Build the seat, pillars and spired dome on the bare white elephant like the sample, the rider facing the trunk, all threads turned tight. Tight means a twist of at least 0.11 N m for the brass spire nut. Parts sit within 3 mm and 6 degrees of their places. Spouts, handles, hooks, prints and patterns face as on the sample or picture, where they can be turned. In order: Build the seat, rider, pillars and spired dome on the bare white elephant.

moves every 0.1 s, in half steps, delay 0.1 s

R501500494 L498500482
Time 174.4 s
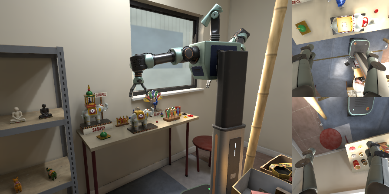C510 R670549660500600500407500462126t500425646i512574647m488574647e711433621 L483555582500600500592500538126t500575645i512426647m488426647e487494500

B501504503
B502513512
B504527525
B505541537
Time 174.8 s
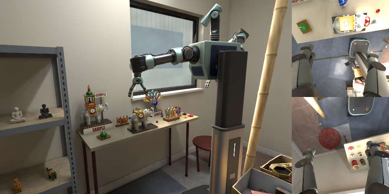C510 R665549661499600500408499460126t500425646i512574647m488574647e708433621 L480554579499600499592501540126t500575645i512426647m488426647e486497498

B507553546
B507562555
R474498498 B507565558
B507566560
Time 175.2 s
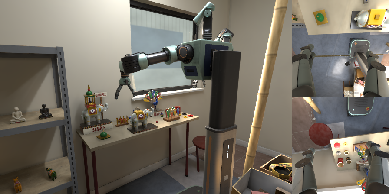C510 R634549658499600500413499450126t500425646i512574647m488574647e672430626 L458554556499600499587501550126t500575645i512426647m488426647e472498476

L502504495 B507563557
L515496494 B507558553
L517494493503500501500 B506548544
B504536533
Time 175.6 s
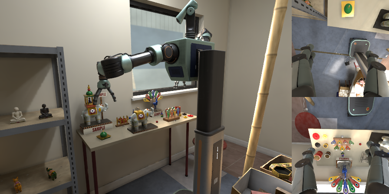C510 R580549649501600500424500435126t500425646i512574647m488574647e631431625 L425556517501600500576500565126t500575645i512426647m488426647e458501445

B503524523
B502510510
hold
hold
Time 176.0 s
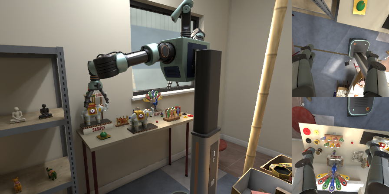C510 R565548643500600500427500431126t500425646i512574647m488574647e614431622 L419555503500600501572499569126t500575645i512426647m488426647e454500430

L505500495
hold
L494506483
hold
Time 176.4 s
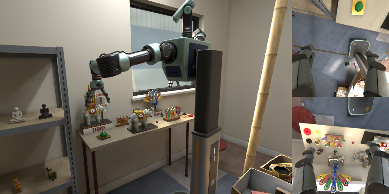C510 R568549645500600499427499431126t500425646i512574647m488574647e614430623 L421555505500600500572500569126t500575645i512426647m488426647e454500431

hold
hold
hold
hold
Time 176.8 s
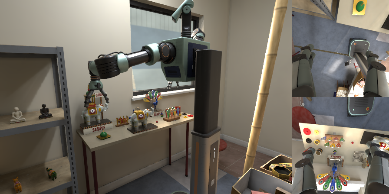C510 R566549644500600500427500431126t500425646i512574647m488574647e613430622 L419555504500600500572500569126t500575645i512426647m488426647e454501431

hold
R489498494501500504500
R479494496498500511500
R467490501495500517500
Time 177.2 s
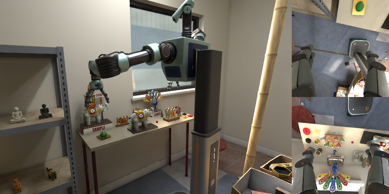C510 R566549644498600500427499431126t500425646i512574647m488574647e614430622 L419555504500600500572500569126t500575645i512426647m488426647e454501431

R458486507495500526500
R449480511497500533500
R438468517499500543500
R428456525500500551500
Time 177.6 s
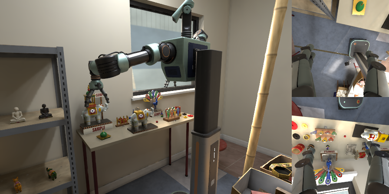C510 R557545646479598497429482432126t500425646i512574647m488574647e619432623 L420555504500600500572500569126t500575645i512426647m488426647e454501431

R423444534503502555500
R424430548508506560500
R431416561513510563500
R439402578518514568500
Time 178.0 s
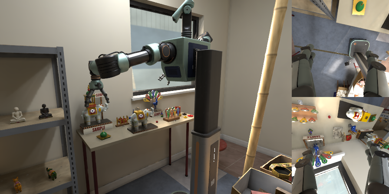C510 R541532655443582501439458432126t500425646i512574647m488574647e630438623 L419555504500600500572500569126t500575645i512426647m488426647e454501431

R455396591524518567500
R475388605527526564500
R496392611528534557500
R518396619528540556500
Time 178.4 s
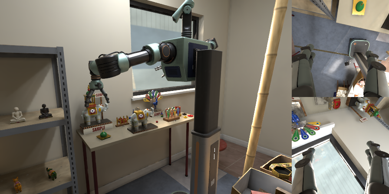C510 R534510676415548522451445433126t500425646i512574647m488574647e644450622 L420555504500600500572500569126t500575645i512426647m488426647e454501431

R541412620524546548500
R559432616518548539500e538606496
R572454610512550530500e530606496
R587476613508556527500
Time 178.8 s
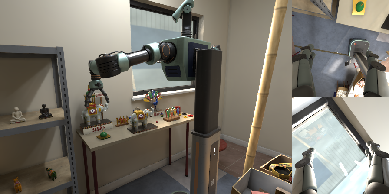C510 R542493699416517552450439439126t500425646i512574647m488574647e652466622 L420555504500600500572500569126t500575645i512426647m488426647e454500431

R591496606500556520500e511614496
R580526579492546512500e499600496
R566544562485538507500
R552556544482532504500
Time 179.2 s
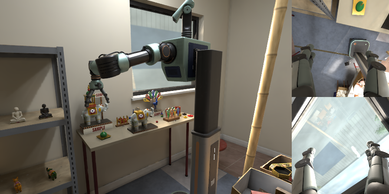C510 R558493719436508576440432457126t500425646i512574647m488574647e655486621 L420555504500600500572500569126t500575645i512426647m488426647e454501431

R539562529480524500500
R526564515477518499500
R516562507477512499500
R506556499481506498500
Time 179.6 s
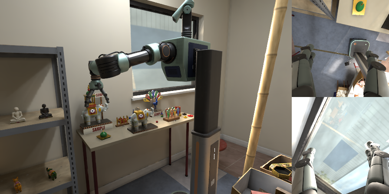C510 R568507727451521585435426481126t500425646i512574647m488574647e652501621 L419555504500600500572500569126t500575645i512426647m488426647e454501431

R501548496483502497500
R498538492487500497500
R496528491489500498500
R496514491
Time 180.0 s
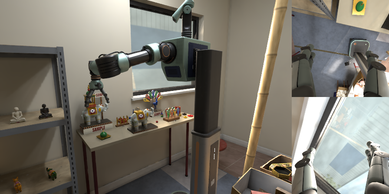C510 R568516728453531583433426490126t500425646i512574647m488574647e648508620 L420555504500600500572500569126t500575645i512426647m488426647e454501431

R498506492
hold
hold
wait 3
R498500490
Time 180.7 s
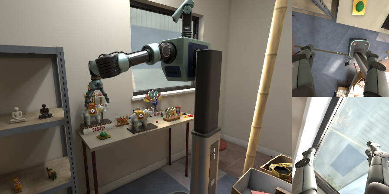C510 R568518727453533582434426492126t500425646i512574647m488574647e648509620 L420555504500600500572500569126t500575645i512426647m488426647e454501431

R497500486
hold
hold
hold
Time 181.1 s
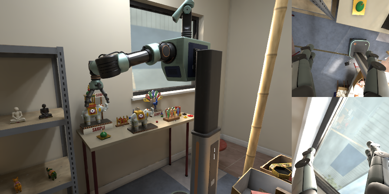C510 R568518727453533582433426492126t500425646i512574647m488574647e648509620 L420555504500600500572500569126t500575645i512426647m488426647e454501431

R496518480498502492500t500503500i500497500m500497500
R495536464497504484500t500512500i500489500m500489500
R496560444494504473500i500488500m500488500
R502576430491502465500t500510499i500489499m500489499
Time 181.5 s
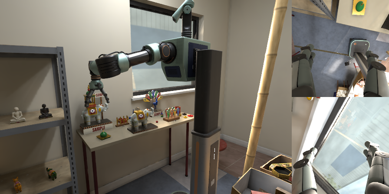C510 R568521724456536582430429493122t500430646i512569647m488569647e649509619 L420555504500600500572500569126t500575645i512426647m488426647e454501431

R510588422486500460500t500507499i500491499m500491499
R517590423480498461500t500506500i500496500m500496500
R525592425474494463500t500498501i500498501m500498501
R532592430470492465500t500507502i500490501m500490501
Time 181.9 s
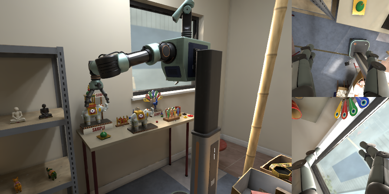C510 R571541708469556577412452500098t500442646i512557647m488557647e652510617 L420555504500600500572500569126t500575645i512426647m488426647e454501431

R540592437467488468500t500502500i500499500m500499500
R543592440465486470500i500499500m500499500
R549592443462486475500i500504499m500504499
R554592446459486478500t500500499
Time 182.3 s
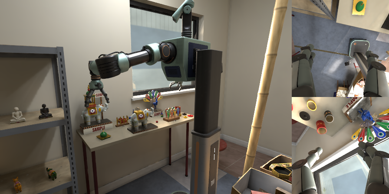C510 R578558697477575562405470501092t500444646i512553647m488553647e656502616 L420555504500600500572500569126t500575645i512426647m488426647e454501431

R557590451457484480500
R558590455458482484500
R555582460461482488500
R548568468465486491500
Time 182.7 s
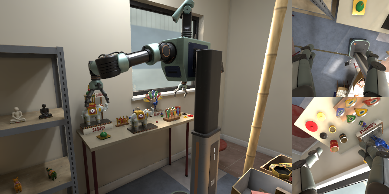C510 R592579686484593532401485495094t500444645i512555646m488555646e657502615 L420555504500600500572500569126t500575645i512426647m488426647e454501431

R534550475474490493500
R521532481483494497500
R510514488491496498500
hold
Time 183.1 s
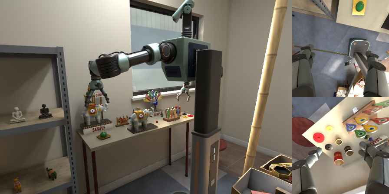C510 R598589681485598515401487491094t500444645i512555646m488555646e656511612 L420555504500600500572500569126t500575645i512426647m488426647e454501431

hold
hold
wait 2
R502498500
hold
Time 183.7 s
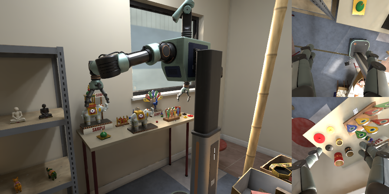C510 R598589681486598514401487491094t500444645i512555646m488555646e655512612 L420555504500600500572500569126t500575645i512426647m488426647e454501431

hold
hold
B502501503
B506504512
B513508525
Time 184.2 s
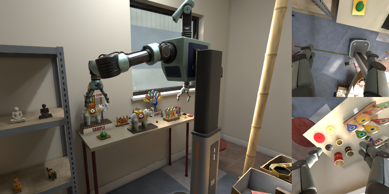C510 R598589682486598514401487491094t500444645i512555646m488555646e655512612 L420555504500600500572500569126t500575645i512426647m488426647e454501431

B520513538
B526517550
L491508493 B531521560
B535523568
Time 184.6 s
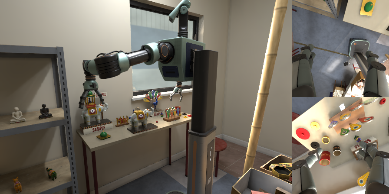C510 R573589685484598513403487481094t500444645i512555646m488555646e636512622 L413554491500600500565500576126t500575645i512426647m488426647e454501422

L502504492 B538525574
B541530583
B542531584
L484506514 B541529581
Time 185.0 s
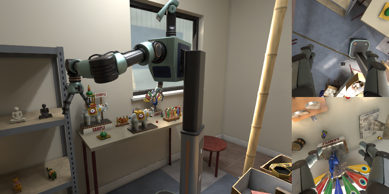C510 R520587684482598510409487461094t500444645i512555646m488555646e592514636 L403554460500600501548499588126t500575645i512426647m488426647e456504404

L484506513500500500500 B539526576
B536524572
B532521564
B527518555
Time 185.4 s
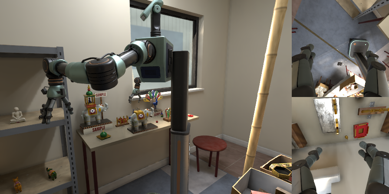C510 R460589673481598505419487442094t500444645i512555646m488555646e543515640 L395555430500600501528499596126t500575645i512426647m488426647e462507386

B522515544
B517511532
B510506518
hold
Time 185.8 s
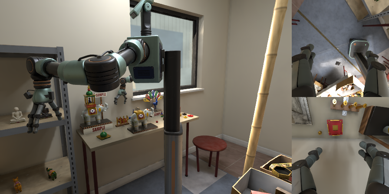C510 R427588658481598503428488432094t500444645i512555646m488555646e515514638 L395556408500600501515499599126t500575645i512426647m488426647e468505374

hold
hold
hold
hold
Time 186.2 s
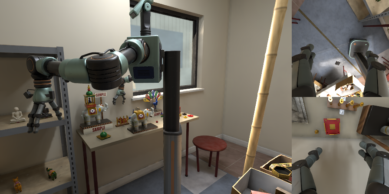C510 R427588658480598503429487431094t500444645i512555646m488555646e513513639 L397555408499600500514500599126t500575645i512426647m488426647e469504373

hold
hold
hold
hold
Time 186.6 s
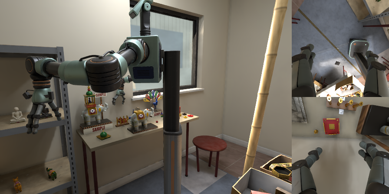C510 R425589658480598503428488431094t500444645i512555646m488555646e513514638 L396555408500600501514499599126t500575645i512426647m488426647e468506374

hold
E499500
E487501
E463504
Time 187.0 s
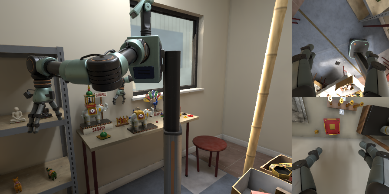C510 R426588658480598503428487431094t500444645i512555646m488555646e513514638 L397555408499600501514500599126t500575645i512426647m488426647e468505374

E431508
E397512
E369515
E351517
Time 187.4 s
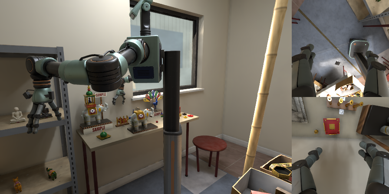C510 R426588658480598503428487431094t500444645i512555646m488555646e513514638 L396555408499600501514499599126t500575645i512426647m488426647e468505374

E343518
E345517
E357516
E379513
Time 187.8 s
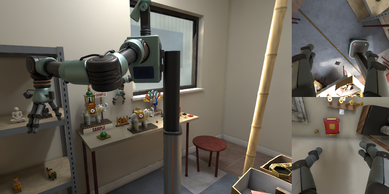C510 R426589658480598503428487431094t500444645i512555646m488555646e513514638 L396555408499600501514499599126t500575645i512426647m488426647e468505374

E412510
E448506
hold
hold
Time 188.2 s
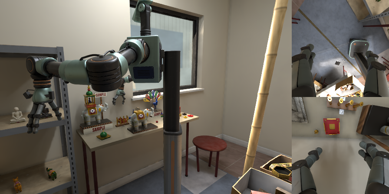C510 R426589658480598503428487431094t500444645i512555646m488555646e513514638 L396555408499600501514499599126t500575645i512426647m488426647e468505374

hold
hold
hold
hold
R506524500500500494500
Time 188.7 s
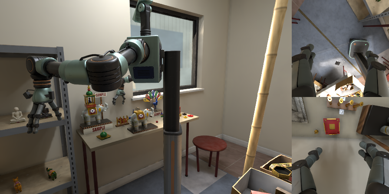C510 R426589658480598503428487431094t500444645i512555646m488555646e513514638 L396555408499600501514499599126t500575645i512426647m488426647e468505374

R510550498498500490500
R512582495498500485500
R514600496499502480500
R514606494497502479500
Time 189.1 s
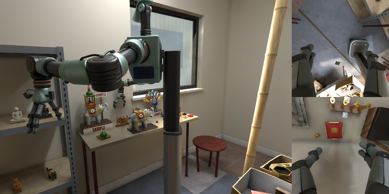C510 R428597658486599502428491431094t500444645i512555646m488555646e510524633 L396555408499600501514499599126t500575645i512426647m488426647e468505374

R514596494499500480500
R510566495499500489500
R508544497500500494500
R506522500
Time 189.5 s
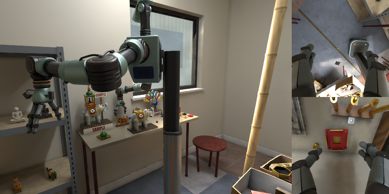C510 R430617656499600500427499432094t500444645i512555646m488555646e500538622 L396555408499600501514499599126t500575645i512426647m488426647e468505374

hold
hold
hold
hold
hold
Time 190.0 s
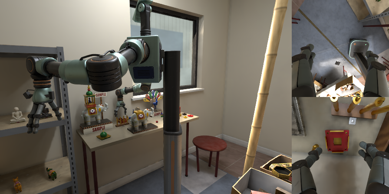C510 R430619656500600500427500432094t500444645i512555646m488555646e498539621 L396555408499600501514499599126t500575645i512426647m488426647e469505374

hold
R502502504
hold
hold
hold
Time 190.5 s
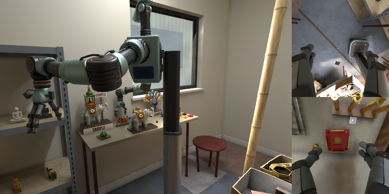C510 R430619657500600500427500432094t500444645i512555646m488555646e498539621 L396555408499600501514499599126t500575645i512426647m488426647e469505374

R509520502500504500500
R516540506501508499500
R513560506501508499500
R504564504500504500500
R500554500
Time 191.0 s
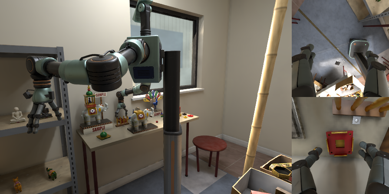C510 R432626658500600500424501435094t500444645i512555646m488555646e496541619 L396555408499600501514499599126t500575645i512426647m488426647e469505374

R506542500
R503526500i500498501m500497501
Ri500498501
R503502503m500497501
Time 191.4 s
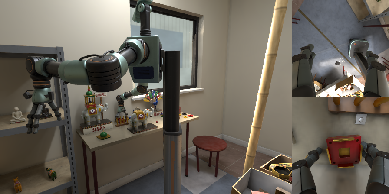C510 R432634657500600500424500435096t500444645i512557646m488557646e491542616 L396555408500600501514499599126t500575645i512426647m488426647e469505374

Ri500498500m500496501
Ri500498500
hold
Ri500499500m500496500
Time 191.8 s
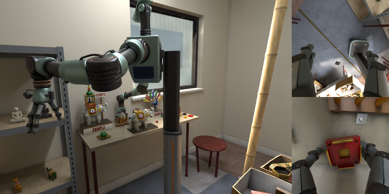C510 R432634658500600500424500435095t500444645i512555647m488557647e490542615 L396555408499600501514499599126t500575645i512426647m488426647e469505374

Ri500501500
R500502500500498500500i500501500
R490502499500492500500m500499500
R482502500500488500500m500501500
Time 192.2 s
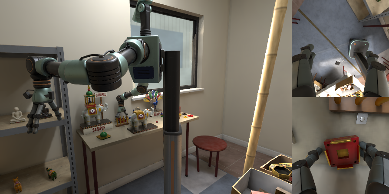C510 R432634658500600500424500435093t500444645i512555647m488554647e490542615 L396555408499600501514499599126t500575645i512426647m488426647e468505374

R480500498500490500500
R487502499500492500500
R494502500m500501500
hold
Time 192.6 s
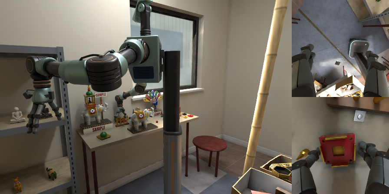C510 R429634658501600500429500430094t500444645i512555647m488554647e486542615 L396555408499600501514499599126t500575645i512426647m488426647e468505374

hold
hold
Rt500507500i500493500m500493500
Rt500512500i500488500m500488500
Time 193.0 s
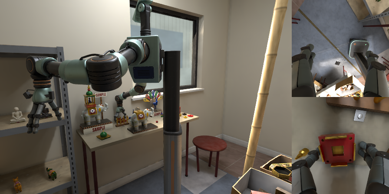C510 R429634658501600500429500429094t500444645i512555647m488555647e486542614 L396555408499600501514499599126t500575645i512426647m488426647e469505374

Rt500508500i500488500m500488500
Rt500498500i500501500m500501500
Rt500506500i500497500m500496500
Rt500518500i500489500m500488500
